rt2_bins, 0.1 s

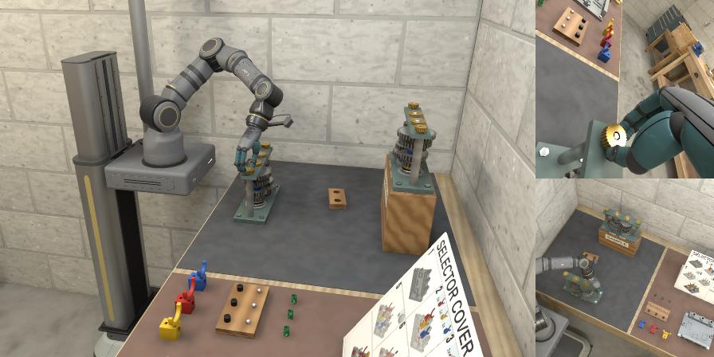R 390 -171 986, 0 0 -100, -45 -89 0, 17, tips 10 23 104, 13 55 105, 4 51 104. Base. Camera 681 -1293 1478, -19 89 -41, 98 21 0

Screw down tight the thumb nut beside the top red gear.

0 128 128 128 128 128 128 253 128 128 128 128 128 128 128 128 128 128 128 128
